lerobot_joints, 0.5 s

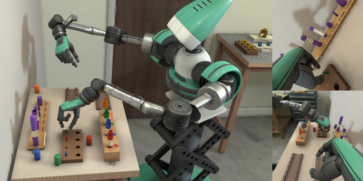R joints 97 49 -65 57 127 -102 -26, 530 -270 186, -48 31 -82, 53 85 0, 21, tips 15 22 124, 15 72 126, 7 43 74, -10 40 66, -22 39 60. L joints 93 21 -82 79 47 -64 27, 670 15 50, 26 24 -94, -84 52 -10, 7, tips 15 -31 125, 15 -63 125, 6 -43 74, -10 -41 66, -22 -39 59. Torso joints 219. Base. Camera 956 1001 843, -45 -73 -51, -88 47 9
{"right_j1.pos": 97.3, "right_j2.pos": 49.4, "right_j3.pos": -65.1, "right_j4.pos": 57.4, "right_j5.pos": 126.5, "right_j6.pos": -102.1, "right_j7.pos": -25.9, "right_grip.pos": 22, "right_thumb_x.pos": 15.0, "right_thumb_y.pos": 22.0, "right_thumb_z.pos": 124.2, "right_index_x.pos": 15.1, "right_index_y.pos": 72.0, "right_index_z.pos": 125.7, "right_middle_x.pos": 6.7, "right_middle_y.pos": 43.4, "right_middle_z.pos": 73.9, "right_ring_x.pos": -10.2, "right_ring_y.pos": 40.1, "right_ring_z.pos": 66.0, "right_little_x.pos": -21.5, "right_little_y.pos": 39.2, "right_little_z.pos": 59.6, "left_j1.pos": 93.1, "left_j2.pos": 20.5, "left_j3.pos": -82.4, "left_j4.pos": 78.6, "left_j5.pos": 46.9, "left_j6.pos": -64.0, "left_j7.pos": 27.2, "left_grip.pos": 8, "left_thumb_x.pos": 14.8, "left_thumb_y.pos": -30.5, "left_thumb_z.pos": 124.5, "left_index_x.pos": 15.5, "left_index_y.pos": -63.1, "left_index_z.pos": 125.2, "left_middle_x.pos": 6.4, "left_middle_y.pos": -43.0, "left_middle_z.pos": 73.6, "left_ring_x.pos": -10.0, "left_ring_y.pos": -40.7, "left_ring_z.pos": 66.2, "left_little_x.pos": -21.7, "left_little_y.pos": -39.2, "left_little_z.pos": 59.4, "t1.pos": 219.2, "forward.pos": 0.0, "left.pos": 0.0, "turn_left.pos": 0.0}

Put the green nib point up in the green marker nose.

{"right_j1.pos": 97.3, "right_j2.pos": 49.4, "right_j3.pos": -65.1, "right_j4.pos": 57.4, "right_j5.pos": 126.5, "right_j6.pos": -102.1, "right_j7.pos": -25.9, "right_grip.pos": 22, "right_thumb_x.pos": 15.3, "right_thumb_y.pos": 22.3, "right_thumb_z.pos": 124.2, "right_index_x.pos": 15.5, "right_index_y.pos": 72.5, "right_index_z.pos": 124.9, "right_middle_x.pos": 6.7, "right_middle_y.pos": 43.5, "right_middle_z.pos": 74.1, "right_ring_x.pos": -10.3, "right_ring_y.pos": 40.1, "right_ring_z.pos": 65.2, "right_little_x.pos": -21.2, "right_little_y.pos": 39.2, "right_little_z.pos": 59.8, "left_j1.pos": 91.3, "left_j2.pos": 20.6, "left_j3.pos": -83.0, "left_j4.pos": 78.5, "left_j5.pos": 45.1, "left_j6.pos": -62.6, "left_j7.pos": 28.1, "left_grip.pos": 1, "left_thumb_x.pos": 15.2, "left_thumb_y.pos": -37.2, "left_thumb_z.pos": 122.7, "left_index_x.pos": 15.8, "left_index_y.pos": -58.5, "left_index_z.pos": 123.8, "left_middle_x.pos": 6.4, "left_middle_y.pos": -44.1, "left_middle_z.pos": 73.4, "left_ring_x.pos": -10.0, "left_ring_y.pos": -40.7, "left_ring_z.pos": 64.9, "left_little_x.pos": -20.7, "left_little_y.pos": -39.2, "left_little_z.pos": 59.4, "t1.pos": 219.2, "forward.pos": -0.1, "left.pos": -0.1, "turn_left.pos": 0.0}
